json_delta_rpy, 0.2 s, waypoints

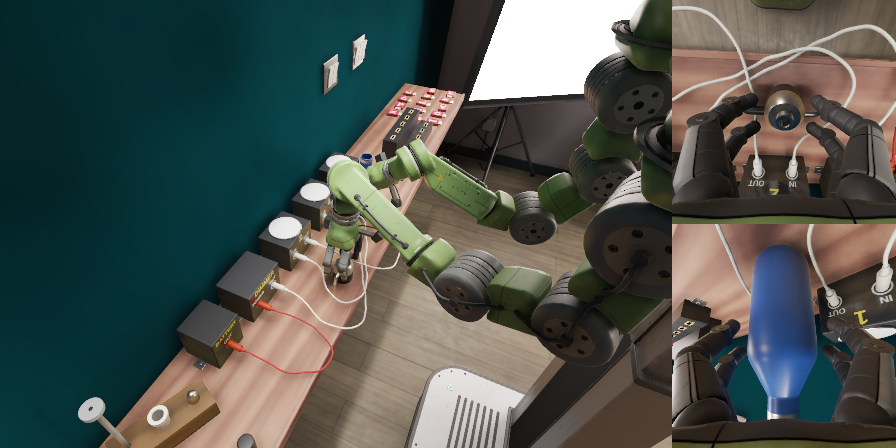R 561 -220 112, 58 -41 -71, 58 82 0, 97, tips 18 -56 147, 18 56 146, -18 56 147, -18 -56 147. L 516 32 51, 0 0 -100, -2 100 0, 58, tips 18 37 146, 18 -37 147, -18 -37 146, -18 36 146. Base. Camera 276 621 766, 30 -67 -68, -91 -42 2

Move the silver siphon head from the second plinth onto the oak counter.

{"right": {"position": {"x": -12.9, "y": 8.5, "z": 17.2}, "rotation": {"roll": 0.1, "pitch": 0.0, "yaw": -0.1}, "grip": 0.79, "thumb": {"thumb_x": 0.0, "thumb_y": -1.4, "thumb_z": -0.1}, "index": {"index_x": 0.0, "index_y": 1.8, "index_z": -0.1}, "middle": {"middle_x": 0.0, "middle_y": 1.8, "middle_z": -0.1}, "ring": {"ring_x": 0.0, "ring_y": -1.8, "ring_z": -0.1}}, "left": {"position": {"x": -1.2, "y": 7.4, "z": 39.3}, "rotation": {"roll": -0.5, "pitch": -3.4, "yaw": 0.5}, "grip": 0.49, "thumb": {"thumb_x": 0.0, "thumb_y": 1.7, "thumb_z": 0.0}, "index": {"index_x": 0.0, "index_y": -2.6, "index_z": -0.1}, "middle": {"middle_x": 0.0, "middle_y": -2.6, "middle_z": -0.1}, "ring": {"ring_x": 0.0, "ring_y": 2.2, "ring_z": 0.0}}}
